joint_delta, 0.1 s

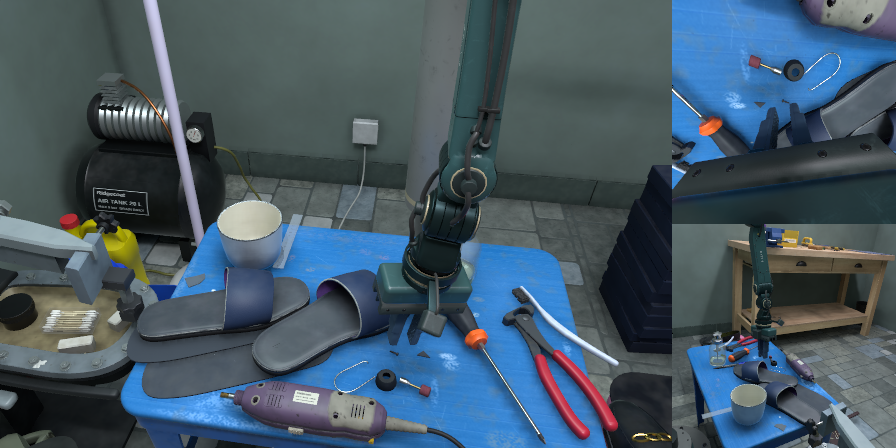R joints 0 91 84 9 6 -17, 415 -44 49, -3 -15 -99, 29 -95 14, 18. Camera 894 -66 624, -77 -12 -63, -15 99 0

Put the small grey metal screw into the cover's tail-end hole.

R462505487558528737500
